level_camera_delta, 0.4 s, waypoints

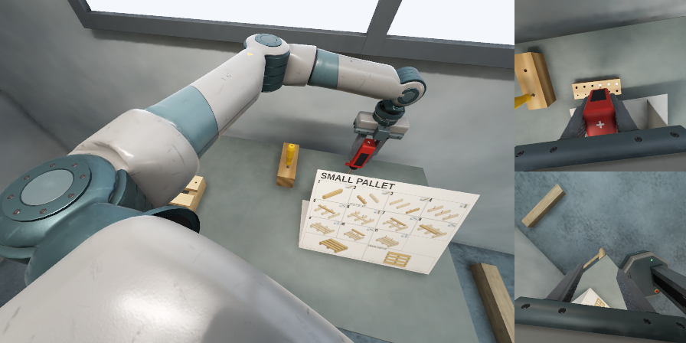R 649 387 -112, 0 100 0, -88 0 -48, 73. L 350 527 445, 0 100 0, 97 0 -22, 42. Base. Head 37 54. Camera 729, 0 81 59, 100 0 0

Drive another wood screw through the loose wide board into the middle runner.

R500500500500500500500 L500514501500500500490 B500500500
